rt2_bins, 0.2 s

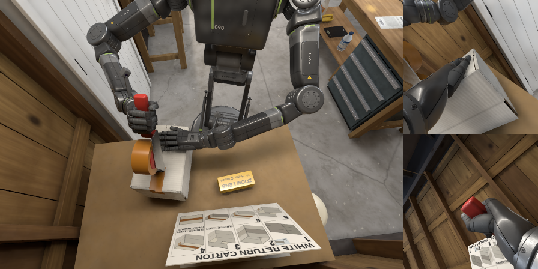R 513 -111 441, 5 99 11, 83 -10 55, 0, tips 43 66 98, 19 35 76, 5 33 76, -9 28 74, -18 27 77. L 460 -126 136, 7 -44 -89, -13 88 -45, 30, tips 56 -104 74, 27 -144 97, 4 -154 102, -17 -145 97, -40 -123 85. Base. Camera 753 73 874, -43 -14 -89, -23 97 -4

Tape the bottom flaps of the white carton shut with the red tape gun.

0 116 126 127 129 125 129 255 128 128 128 128 128 128 128 128 128 128 128 128 128 128 128 127 128 128 128 128 128 183 127 128 128 128 128 128 128 128 128 128 128 128 128 128 128 128 128 128
